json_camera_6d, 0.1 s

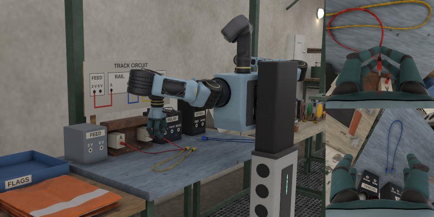R 424 -49 2052, 0 99 15, -12 14 -98, 112, tips 19 -66 131, 19 66 131, -19 66 131, -19 -66 131. L -25 123 1641, 0 99 16, -49 14 -86, 0, tips 18 6 127, 19 -4 127, -19 -12 129, -19 11 129. Base. Camera 467, 0 -99 -14
{"right": {"position": [0.424, -0.049, 2.052], "rotation": [0.993, 0.021, -0.115, -0.117, 0.145, -0.983], "gripper": 0.112, "thumb": [0.019, -0.066, 0.131], "index": [0.019, 0.066, 0.131], "middle": [-0.019, 0.066, 0.131], "ring": [-0.019, -0.066, 0.131]}, "left": {"position": [-0.025, 0.123, 1.641], "rotation": [0.871, 0.082, -0.485, -0.492, 0.137, -0.860], "gripper": 0.000, "thumb": [0.018, 0.006, 0.127], "index": [0.019, -0.004, 0.127], "middle": [-0.019, -0.012, 0.129], "ring": [-0.019, 0.011, 0.129]}, "base": [0.000, 0.000, 0.000]}

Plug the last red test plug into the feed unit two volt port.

{"right": {"position": [0.425, -0.049, 2.053], "rotation": [0.993, 0.020, -0.115, -0.117, 0.146, -0.982], "gripper": 0.112, "thumb": [0.019, -0.066, 0.131], "index": [0.019, 0.066, 0.131], "middle": [-0.019, 0.066, 0.131], "ring": [-0.019, -0.066, 0.131]}, "left": {"position": [-0.080, 0.130, 1.593], "rotation": [0.839, 0.092, -0.537, -0.544, 0.120, -0.830], "gripper": 0.001, "thumb": [0.018, -0.015, 0.114], "index": [0.019, 0.028, 0.101], "middle": [-0.019, 0.028, 0.098], "ring": [-0.019, -0.028, 0.099]}, "base": [0.000, 0.000, 0.000]}
